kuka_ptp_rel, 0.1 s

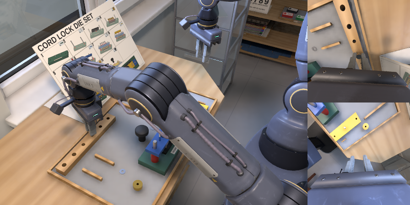R joints 7 11 2 101 -22 67 -57, 415 -306 160, 0 1 -100, 86 -51 0, 26. L joints -15 59 -5 56 -16 70 85, 621 99 57, 0 0 -100, 92 -39 0, 14. Torso joints 425. Base. Camera 147 561 740, 35 -65 -67, -88 -47 0

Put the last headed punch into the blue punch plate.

L: PTP_REL {A1 -0.71, A2 -1.30, A3 -0.04, A4 -1.53, A5 0.25, A6 2.92, A7 -0.25}
L: GRIP(0.5)
